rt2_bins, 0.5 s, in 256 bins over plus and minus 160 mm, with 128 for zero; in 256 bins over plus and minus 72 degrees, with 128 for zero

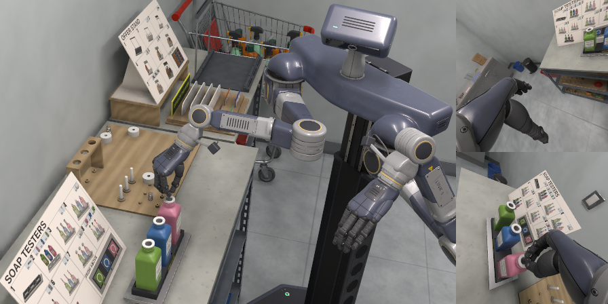R 513 -180 213, 0 -1 -100, 100 0 0, 1, tips 15 37 124, 24 54 126, 7 53 125, -10 42 58, -22 41 53. L 349 352 381, 0 0 -100, -100 0 0, 96, tips 15 12 123, 21 -106 124, 4 -106 125, -13 -107 122, -28 -104 102. Base. Camera 1238 943 1286, -52 -63 -57, -80 60 6

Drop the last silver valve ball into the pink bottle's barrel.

0 129 129 120 128 128 129 255 128 128 128 128 128 128 128 128 128 128 128 128 128 128 128 128 128 128 128 128 128 0 128 128 128 128 128 128 128 128 128 128 128 128 128 128 128 128 128 128
